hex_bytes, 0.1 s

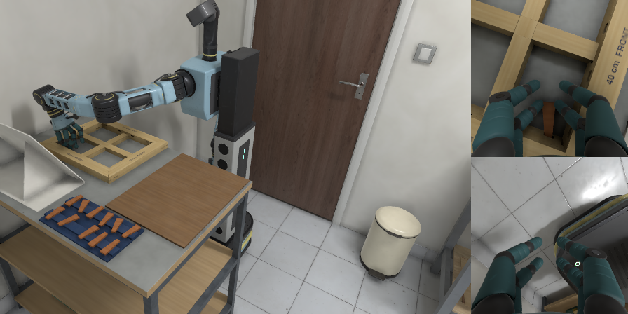R -27 1261 1791, 0 100 0, 45 0 -89, 20, tips 19 -18 131, 19 18 131, -19 18 131, -19 -18 131. L -612 759 1229, 38 92 -7, -18 1 -98, 27, tips 18 22 131, 19 -21 131, -19 -17 133, -19 16 133. Base. Camera 1634, 4 53 85, 100 -8 0

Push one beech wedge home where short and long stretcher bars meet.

800800800800800800D298008008008008008008008008008008008007E67FC7F4800800800C15800800800800800800800800800800800800800800800
